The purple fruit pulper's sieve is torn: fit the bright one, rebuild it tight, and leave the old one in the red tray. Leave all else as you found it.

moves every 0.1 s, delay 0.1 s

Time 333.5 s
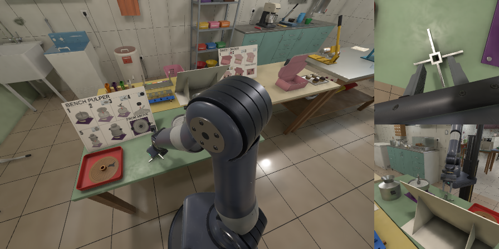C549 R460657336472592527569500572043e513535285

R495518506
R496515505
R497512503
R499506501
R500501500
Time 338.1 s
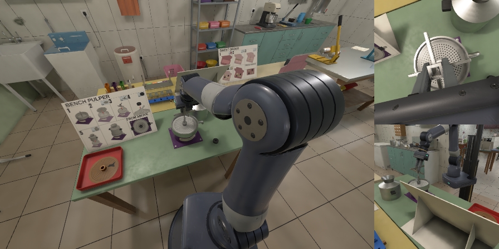C549 R494620378488592538595500530022e529531281

R500512500
R501512499
R501511499
R501511499
R501513499
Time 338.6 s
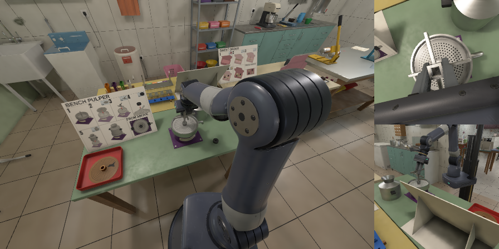C549 R494627378488592538595500530022e528532284

R501516499
R501518499
R501518499
R501516499
R500510499
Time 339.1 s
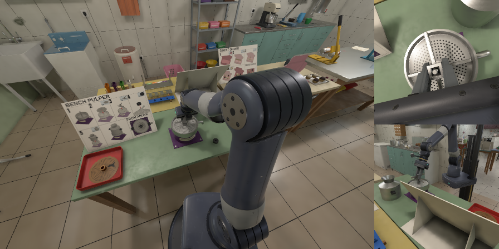C549 R494637377488592538595500530022e526534289

R500505499
hold
hold
R500502499499492499500
R500502499499488499500
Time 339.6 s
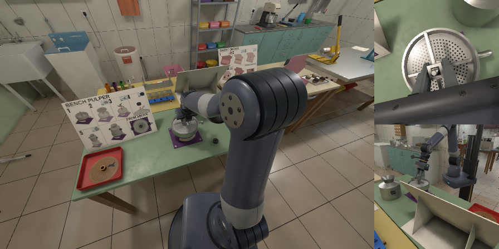C549 R496635378486592538594500535022e530532290

R501501499499497500500
R502502499500509500520
R502501499500509500500
R501499500
hold
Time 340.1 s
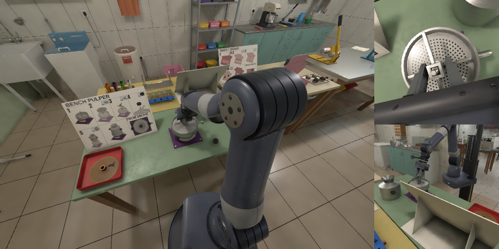C548 R494637377488592538595500530042e526534289

hold
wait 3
R502486494
R504473488
R507467485499499499500
R510471485498498499503
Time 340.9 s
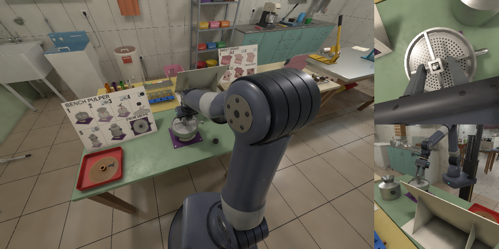C549 R495630374488592538595500530042e529531281

R522477485496497498500
R536487485495495497500
R545499487493494496500
R550509488492493495500
R549518490492493495500
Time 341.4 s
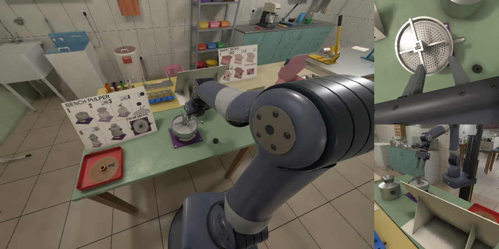C549 R514621367489595528592499540045e538527275

R548525491492493495504
R545532492493493495500
R540538493493493495500
R533542494492493495500
R527546495492493496500
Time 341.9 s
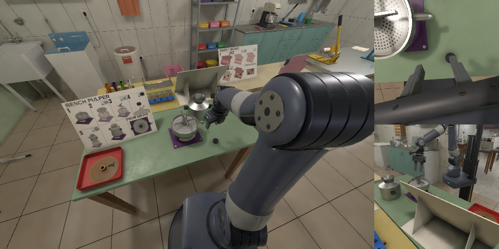C549 R538637363494599513585498552049e542530287

R519547497493493496500
R513545498494494496500
R507535498495495497500
R503521498497497498500
R501510499
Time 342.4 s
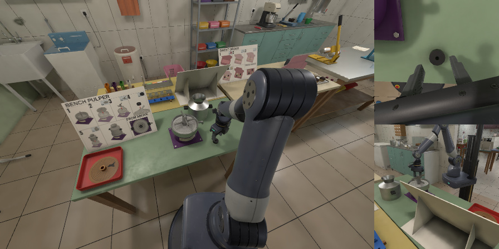C549 R543661360499600500579501561049e540540303

hold
hold
hold
R500509500
R500519500
R500521500
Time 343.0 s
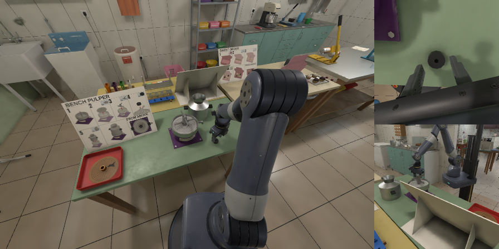C549 R543666361500600500579500561049e540542306

R500515500
R500508500
hold
hold
R500499499500500500473
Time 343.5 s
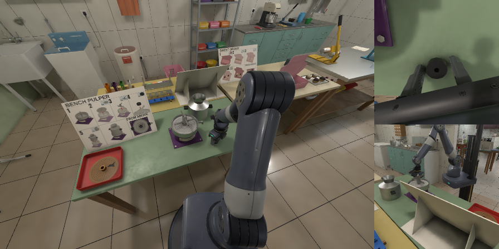C549 R543672361500600500579500561049e540544309

hold
hold
hold
R501500500
hold
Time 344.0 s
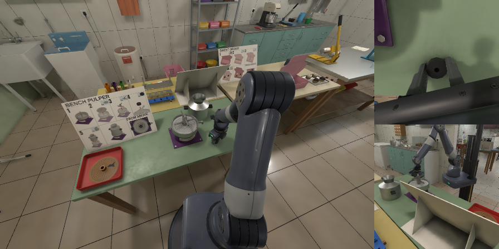C549 R543672361500600500579500561034e540544309

hold
hold
R500486499500499500500
R499471499500497499500
R496459500500494499500
R493453501500491500500
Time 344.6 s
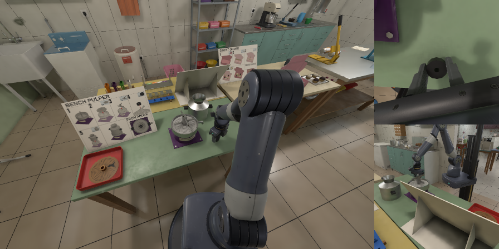C549 R542661361501600500576499565034e539539302

R488452502500490500500
R483452505500490500500
R477455506499491500500
R472458507499491500500
R468463509500490500500
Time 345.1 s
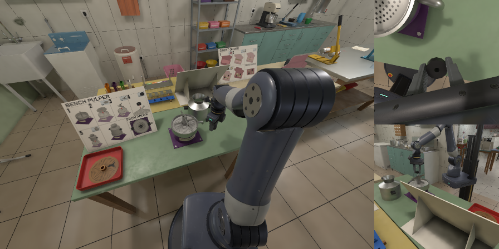C549 R534634365501600500562500579034e539532291

R464467511500490501500
R461472512500491501500
R458476513500491500500
R455482513500491500500
R454487514500490501500
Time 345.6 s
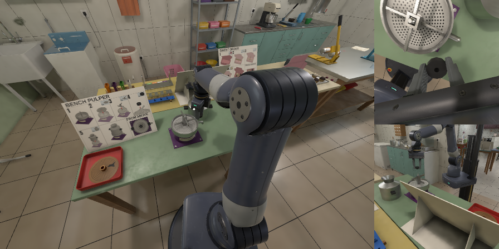C549 R509621371501600500547500588034e529535292

R459496513500491501500
R467504510500493501500
R481510505500496501500
R493511502501498501500
R499507500
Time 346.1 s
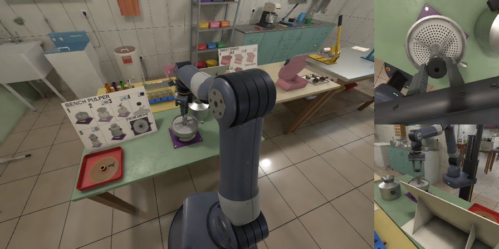C549 R494623376500600500537500593034e523539299

hold
R501500499
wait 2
R501501499
R502504498
R502505498
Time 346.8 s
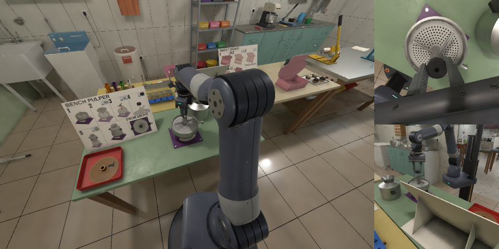C549 R494625376500600500537500593034e523539299

R501505499
R501505499
R501505499
R501504499
hold
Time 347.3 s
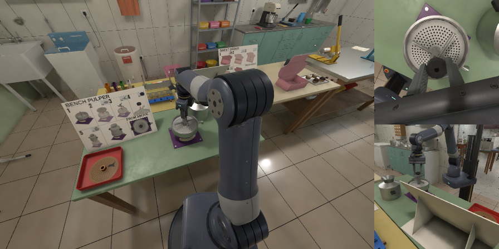C549 R494628376500600500537500593034e522539300

hold
R502499499500523500500
R502499499500546500500
R501500499500554501500
R501500499500555501500
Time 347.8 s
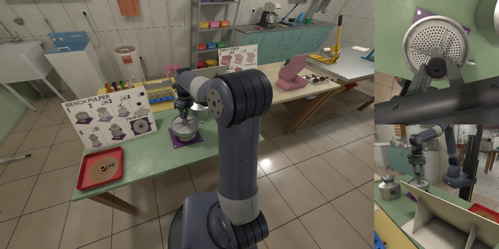C549 R494628376500600500573500568034e522539300

R501500498500555501500
R501500498500555502500
R501500498500556502500
R501500498500556502500
R500500498500556503500
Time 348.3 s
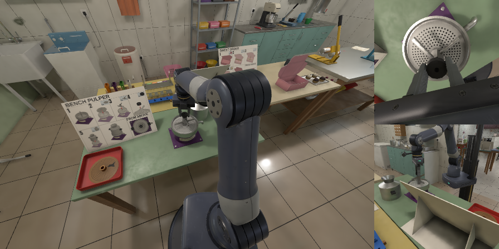C549 R495628376502600500596498472034e522540300

R500500499501555503500
R500500499501555503500
R500500499501555503500
R500500499501555502500
R500500499502555502500
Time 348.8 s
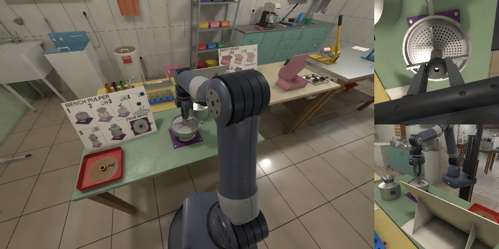C549 R495628376501600499524498403034e522540300

R500500499502554502500
R500500499502556502500
R500500500501555501500
R500500500501550501500
R500500500501532501500
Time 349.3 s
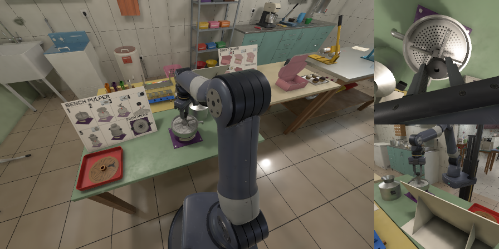C549 R494629375500600499429499429034e522540300

R500500500501512501500
hold
hold
R500500500501499501510
R500500500501499501509
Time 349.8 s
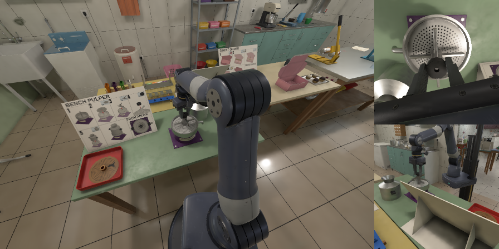C549 R494629376500600499417500445035e522540300

hold
R501498499501500500500
R501499499501496500500
R501499499500477500500
R501499500500457499500
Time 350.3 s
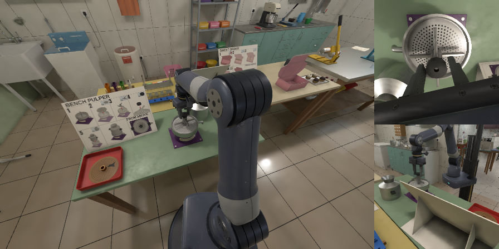C549 R494629375500600500421500438043e522539300

R500499500500448499500
R500499499500446499500
R501499499500446499500
R501500499500446499500
R501500499500446500500
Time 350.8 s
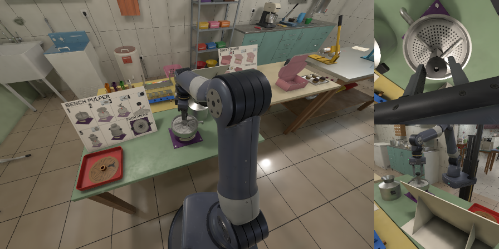C549 R494629376500600500508500400043e522540300

R501499499500446500500
R501499499500446499500
R501499499501446499500
R501499500500446499500
R501499500500446499500
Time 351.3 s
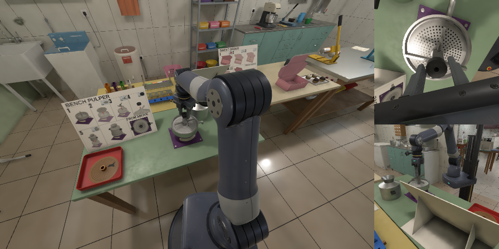C549 R494629375500600500589500455043e522540300

R500500499500445499500
R501499499500446499500
R501499499500446499500
R501500499500447499500
R501500499500445499500
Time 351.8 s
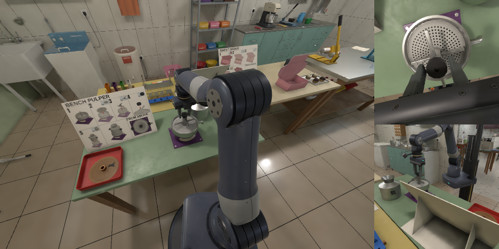C549 R494629376500600500585500553043e522540300

R501499500500445499500
R501499500500446499500
R501499499500446500500
R500499499500446500500
R500499499501446499500
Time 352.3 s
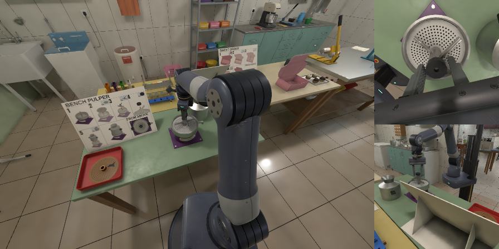C549 R494629376500600500498500600043e522540300

R501500499501445499500
R501499499500445499500
R501499499500446499500
R501499499500446499500
R501499499500446499500
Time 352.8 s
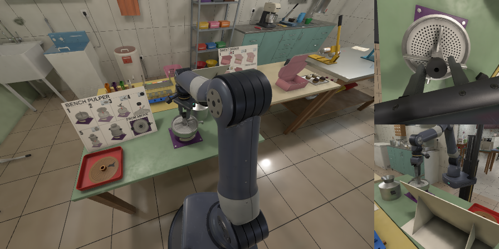C549 R494629375500600500413500550043e522540300

R501500500500449499500
R500500500501468500500
hold
R501499499500499500500
R501499499500500500479
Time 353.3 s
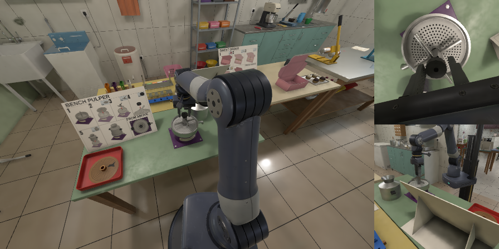C549 R494629376500600500400500493043e522540300

R501499499
hold
hold
R500499499500504500500
R501499499500523501500
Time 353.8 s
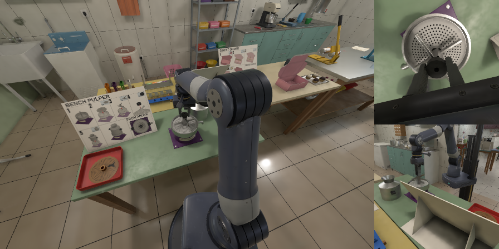C549 R494629376500600500400500494034e522539300

R501499499500543501500
R500499499500553501500
R500499499500554502500
R500499499500555502500
R500499499500554502500
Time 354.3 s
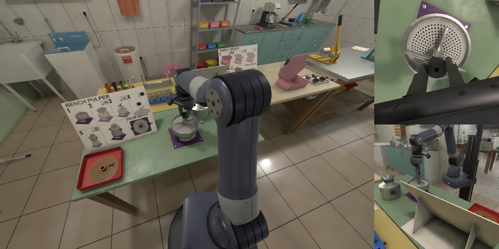C549 R494629376501600500429501570034e522540300

R500499499501554503500
R500499499501554503500
R500499499501555502500
R500499499501555502500
R500499499502554502500
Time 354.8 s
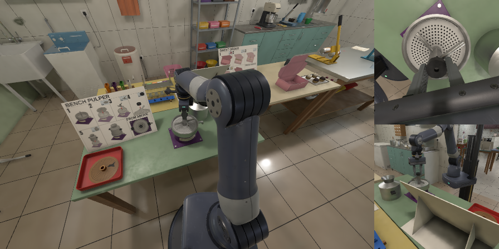C549 R494629375501600499524501597034e522540300

R500499499502554502500
R500499499501554501500
R500499499501555501500
R500499499501554501500
R500499499501554501500
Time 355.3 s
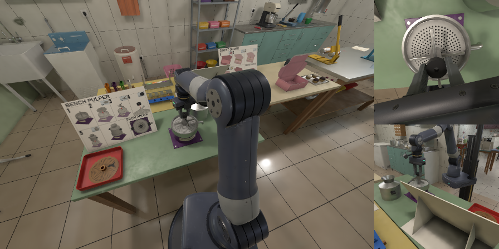C549 R494629375501600499595499530034e522540300

R500499499501554502500
R500499499501555502500
R500499499501554502500
R500499499501554502500
R500499499501554502500
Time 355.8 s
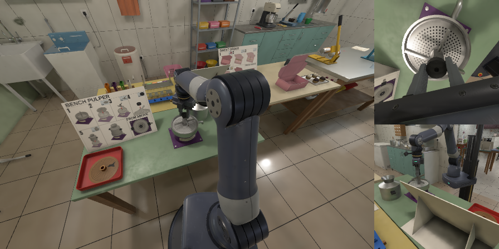C549 R494629375501600499575498434034e522540300

R500499499502554502500
R500499499502554502500
R500499499502554502500
R500499499502554502500
R500499499502554502500
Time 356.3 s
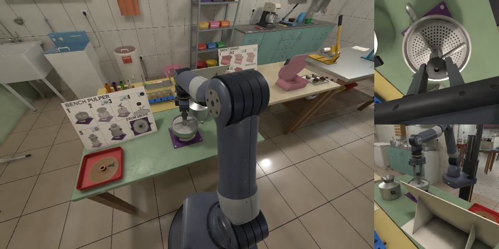C549 R494629375501600498483499402034e522540300

R501499499502555502500
R501499499502551501500
R501499499501532501500
hold
R500499499501502500500
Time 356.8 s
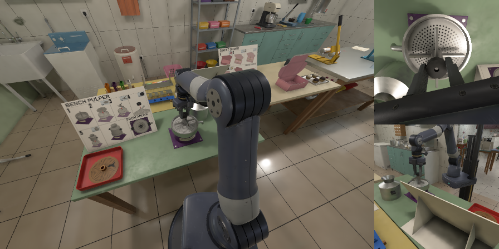C549 R494629375500600499418500443034e522540300

hold
hold
R501499499501499500510
R501499499501499500509
hold
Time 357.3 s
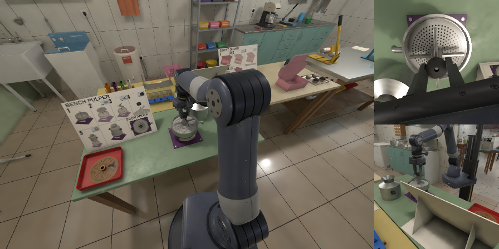C549 R494629375500600499418500443041e522540300

hold
R501499500500497500500
R501499499500478500500
R501500499500457500500
R500500499500447499500
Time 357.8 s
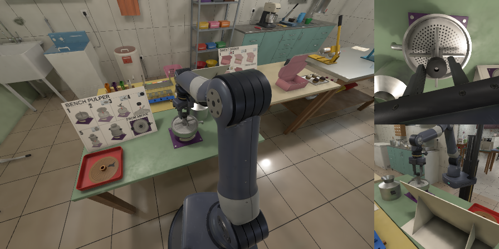C549 R494629375500600500433500426043e522540300

R500499500500446499500
R501499500500446499500
R502499499500446500500
R501499499500446500500
R501499499501446499500
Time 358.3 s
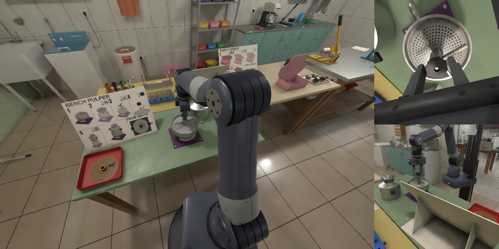C549 R494629376500600499529500404043e522540300

R500500499501446499500
R500499499500446499500
R501499499500446499500
R501499499500445499500
R501500499500447499500
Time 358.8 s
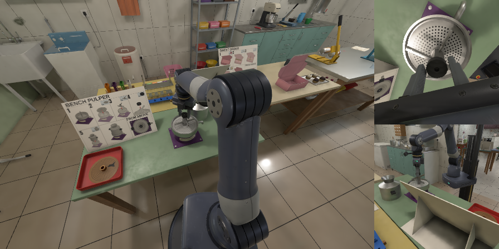C549 R494629375500600500597500475043e522539300

R501500500500446499500
R501499500500446499500
R501499499500446499500
R501499499500447499500
R501499499500446499500
